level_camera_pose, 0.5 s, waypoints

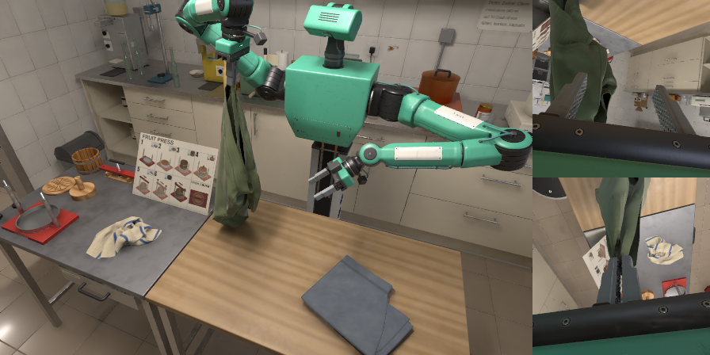R -103 323 947, -12 99 6, -44 0 -90, 3. L 163 668 876, -81 57 -8, 10 1 -99, 78. Camera 985, 0 58 82, 100 0 0
R474581487488599506456500410003 L541667469419557492510501401078

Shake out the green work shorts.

R474581487488599506456500410005 L541667469419559492510501401078
